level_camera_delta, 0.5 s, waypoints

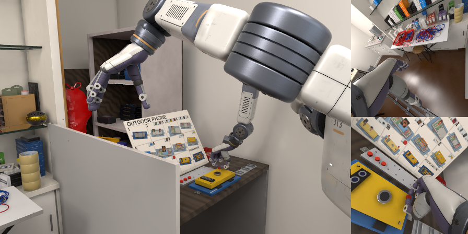R 196 460 1173, 0 100 0, -73 0 68, 4, tips 18 32 107, 18 58 109, 6 44 65, -9 40 58, -22 41 52. L -128 86 623, 0 100 0, 100 0 1, 96, tips 15 12 123, 21 -106 124, 4 -106 125, -13 -107 122, -28 -104 102. Base. Camera 1311, 0 18 98, 100 1 0

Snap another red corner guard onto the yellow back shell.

R471477491500500500510t499495499i499509499m500500508r500500506l500499505 L500500500 B500500500
